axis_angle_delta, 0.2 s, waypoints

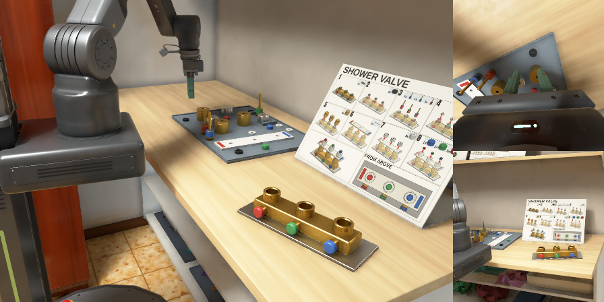R 409 360 914, 2 -1 -100, 21 98 0, 38. Base. Camera 53 -951 1258, 33 86 -38, 94 -34 2

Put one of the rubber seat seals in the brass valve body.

position: -1.2 1.6 -3.2; rotation: 0.11 0.36 -0.93 2.7
base: 0.0 0.0 0.0
